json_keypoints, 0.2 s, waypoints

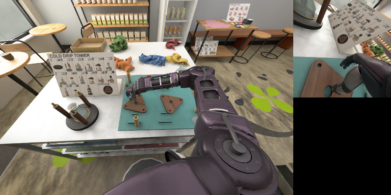R 530 -139 873, 0 0 -100, 95 32 0, 54, tips 12 6 104, 20 72 105, 5 73 106, -8 34 55, -18 33 50. Base. Head -28 52. Camera 118 -37 1398, 55 -29 -78, -46 -89 0
{"arm": {"points": [530.6, -138.5, 992.6, 495.5, -150.6, 872.7, 565.3, -126.7, 872.5], "thumb": [12.4, 6.2, 104.5], "index": [19.8, 72.2, 105.4], "middle": [4.9, 73.0, 105.5], "ring": [-8.1, 33.5, 55.5], "little": [-18.0, 32.6, 50.2]}, "base": [0.0, 0.0, 0.000], "head": [-0.481, 0.900]}

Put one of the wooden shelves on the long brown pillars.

{"arm": {"points": [529.7, -138.8, 972.8, 494.5, -151.0, 852.9, 564.7, -126.9, 852.8], "thumb": [12.1, 5.8, 104.4], "index": [19.8, 72.5, 105.4], "middle": [4.9, 72.1, 105.0], "ring": [-9.0, 33.5, 55.6], "little": [-17.4, 32.4, 49.8]}, "base": [0.1, 0.1, 0.000]}
